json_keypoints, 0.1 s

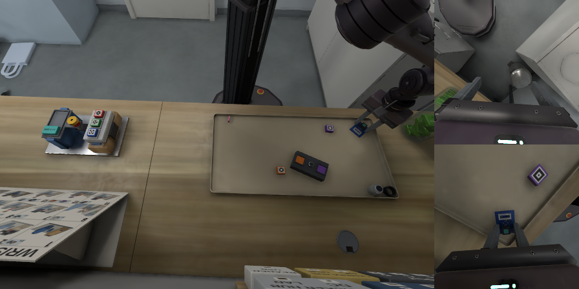R 495 -3 772, 0 0 -100, -100 0 0, 30. L 411 423 974, 0 0 -100, 0 100 0, 110. Base. Camera 459 -612 1353, -33 26 -91, 61 79 0
{"right": {"points": [495.6, -2.6, 892.5, 520.4, -2.6, 772.4, 470.0, -2.6, 772.6]}, "left": {"points": [411.0, 423.2, 1094.4, 410.8, 487.9, 974.3, 410.8, 357.9, 974.6]}, "base": [0.0, 0.0, 0.000]}

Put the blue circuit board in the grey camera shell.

{"right": {"points": [495.6, -2.6, 892.6, 505.4, -2.6, 772.5, 484.9, -2.6, 772.6]}, "left": {"points": [411.0, 423.1, 1094.6, 410.6, 487.7, 974.4, 410.6, 357.7, 974.8]}, "base": [0.1, 0.1, 0.000]}
